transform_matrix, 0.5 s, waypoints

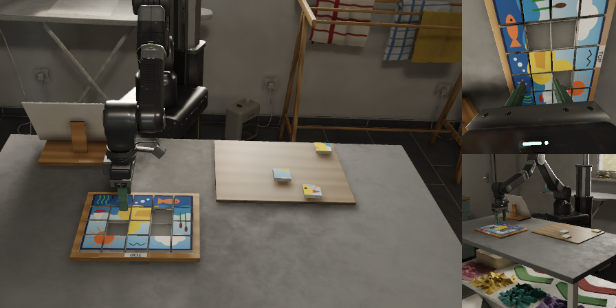R 668 210 63, 0 0 -100, 93 38 0, 55. Base. Camera 1543 731 862, -80 -24 -55, -32 94 6
matrix: -0.379 0.925 0.002 0.668 0.925 0.379 0.002 0.210 0.001 0.002 -1.000 0.063; gripper: 0.055
base: 0.000 0.000 0.000

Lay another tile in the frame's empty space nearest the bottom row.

matrix: -0.371 0.929 0.001 0.519 0.929 0.371 0.001 0.328 0.001 0.001 -1.000 0.080
